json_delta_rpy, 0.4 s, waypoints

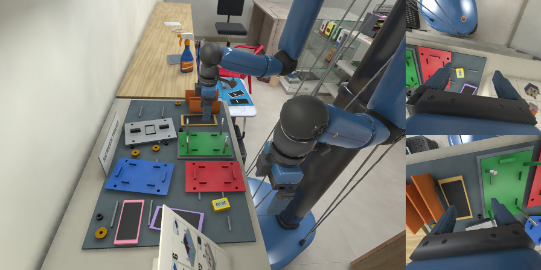R 390 -114 105, 1 1 -100, -4 100 1, 79. L 269 282 162, 0 0 -100, 0 100 0, 94. Base. Camera 470 555 593, -9 -73 -68, -100 6 6

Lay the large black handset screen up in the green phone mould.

{"right": {"position": {"x": 17.4, "y": -41.3, "z": -35.8}, "rotation": {"roll": -0.1, "pitch": 0.9, "yaw": 0.8}}, "left": {"position": {"x": 0.0, "y": 0.3, "z": -0.1}}, "base": {"forward": -0.1, "left": -0.2, "turn_left": 0.0}}
